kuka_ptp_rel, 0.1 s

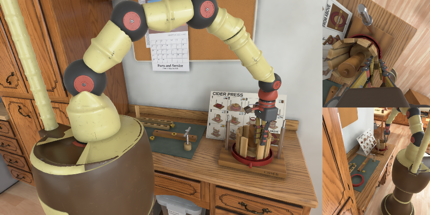R joints 43 46 30 63 1 41 8, 539 -475 160, 0 1 -100, -79 -62 -1, 11. Torso joints 415. Base. Camera -343 -541 699, 76 52 -39, 53 -84 -9

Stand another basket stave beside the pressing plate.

PTP_REL {A1 0.09, A2 0.24, A3 0.06, A4 -0.11, A5 0.00, A6 -0.19, A7 -0.09}
GRIP(7.3)
